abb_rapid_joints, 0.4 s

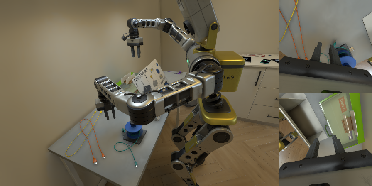R joints 131 38 -111 88 -59 97 -20, 451 -200 327, 0 0 -100, 91 -41 0, 40. L joints 84 42 -85 84 -94 89 -19, 512 226 108, 1 -3 -100, -87 -49 0, 24. Torso joints 384. Base. Camera 184 752 575, 24 -84 -49, -97 -22 -10
T_ROB_R: MoveAbsJ [130.9,38.3,-111.4,88.4,-59.0,96.7,-20.1], vmax, fine, tool0;
T_ROB_R: g_MoveTo 39.6;
T_ROB_L: MoveAbsJ [84.3,42.5,-85.2,84.4,-93.5,89.1,-18.9], vmax, fine, tool0;
T_ROB_L: g_MoveTo 23.5;
Set_torso [383.7];
Set_base [0.0,0.0,0.0];

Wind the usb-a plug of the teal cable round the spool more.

T_ROB_R: MoveAbsJ [130.9,38.4,-111.4,88.4,-59.0,96.7,-20.0], vmax, fine, tool0;
T_ROB_L: MoveAbsJ [82.4,43.2,-84.2,85.7,-90.7,88.2,-64.0], vmax, fine, tool0;
